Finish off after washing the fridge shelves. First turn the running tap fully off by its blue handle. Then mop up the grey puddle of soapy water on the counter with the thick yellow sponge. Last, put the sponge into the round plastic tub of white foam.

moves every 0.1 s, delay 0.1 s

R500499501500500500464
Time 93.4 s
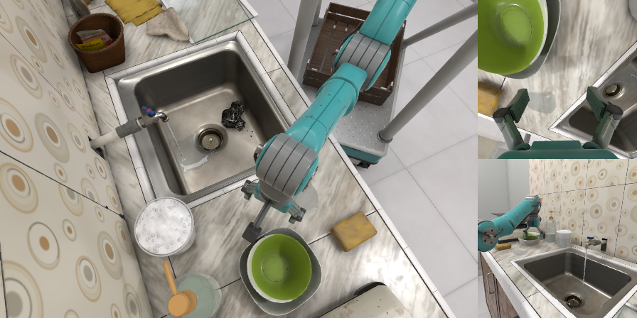C566 R514651288499600498413500548096

R500496503498500501500
R500491505496500502500
R499485510493500505500
R496479514490501507500
R492474520488501509500
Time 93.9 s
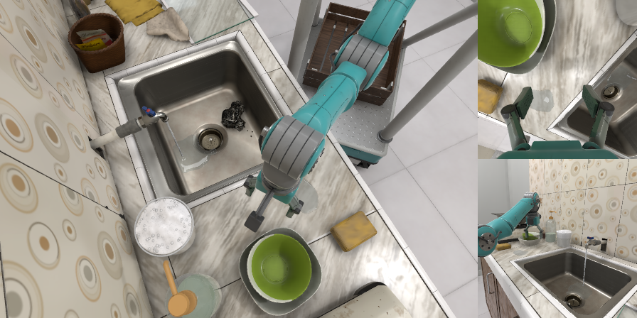C566 R514647291493599490413499549076

R487471524486501510500
R481471528486502510500
R475472532487502511500
R470474535488502510500
R466477536490502509500
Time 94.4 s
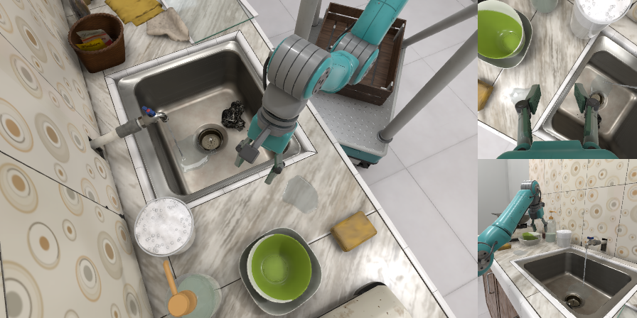C566 R502631308472590465415494552060

R463482536492502507500
R461485535493502504500
R460489535495501502500
R459491534497500501500
R458495533498500499500
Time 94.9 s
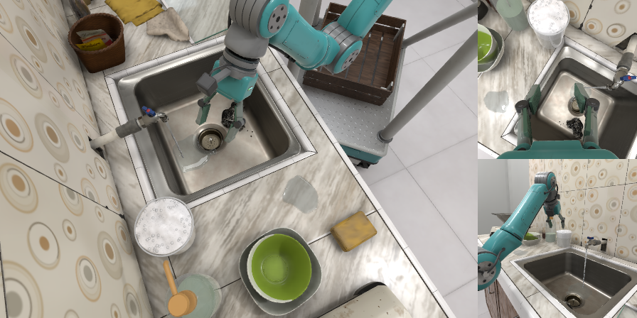C566 R483624325465583456417494555060

R457498533498499498500
R457500532498498498500
R457502531498498499500
R458504528498499499500
R462507525498499499500
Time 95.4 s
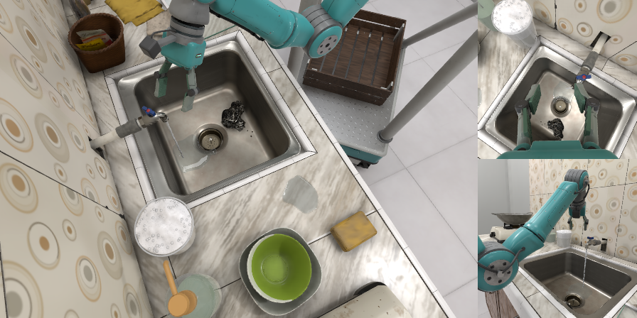C566 R457625344470582452415499552060

R469506520
R478505514
R488502508
R496500504
hold
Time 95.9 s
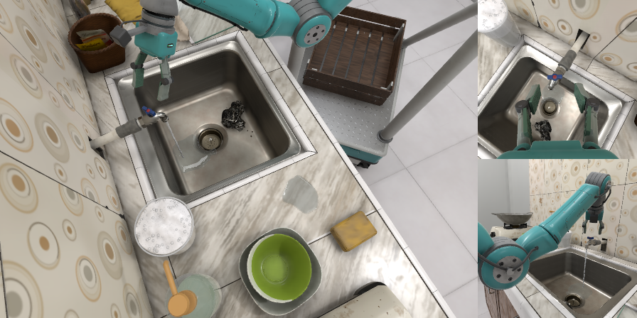C566 R447628351470582451414500552060

hold
hold
hold
R502498501
R503497501
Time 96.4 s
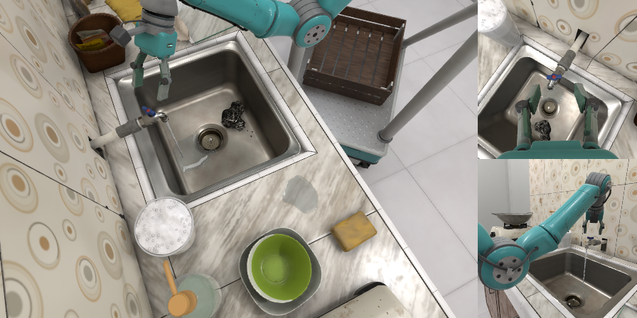C566 R447628351470582451415500552060

hold
R501498500
hold
hold
R500503495500500500492
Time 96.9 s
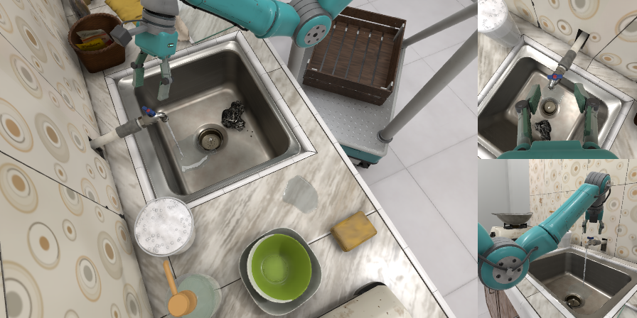C566 R447628351470582451415500552060

R498509488500499500500
R496515484
R495517485
R496514488
R498509493
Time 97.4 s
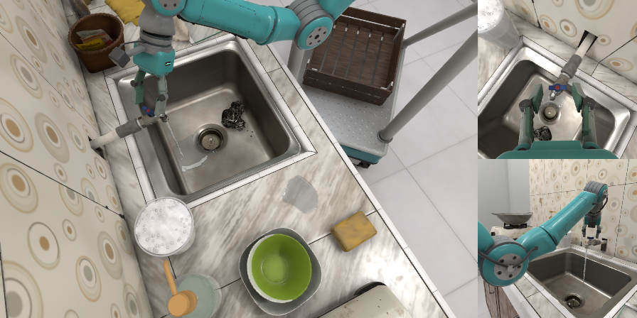C566 R445635343471582451414500551052

R500504497
hold
R501498501
R501498501500500500470
hold
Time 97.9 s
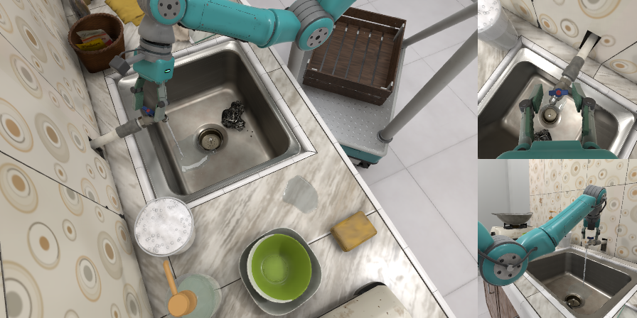C566 R444637342471582451414500551052

hold
hold
hold
hold
hold
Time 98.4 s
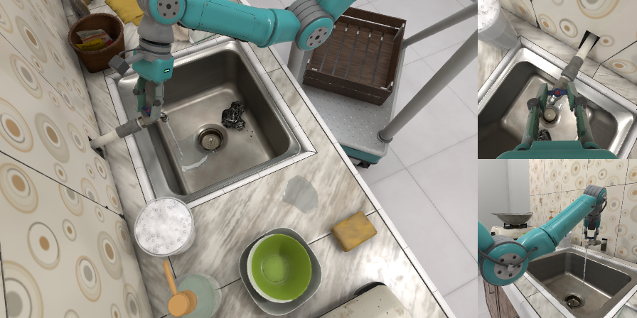C566 R444637343471582451414500551033

R502499500
hold
hold
R502498500499506500500
R502498500499513500500
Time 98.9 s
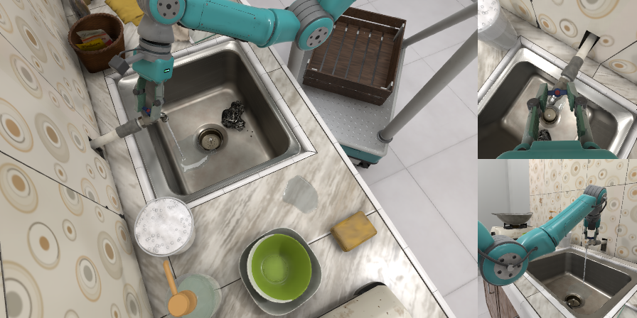C566 R444637343469582452416500554033

R502498500500515500500
R503498500500515500500
R502498500500516500500
R502498500500516500500
R502498500500515500500
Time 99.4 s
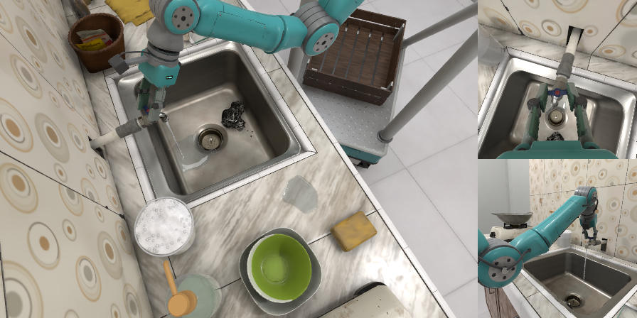C566 R444637343456582463435500576033

R502498500500515500500
R502498500500516500500
R502498500500515500500
R502498500500512500500
R502498500500509500500
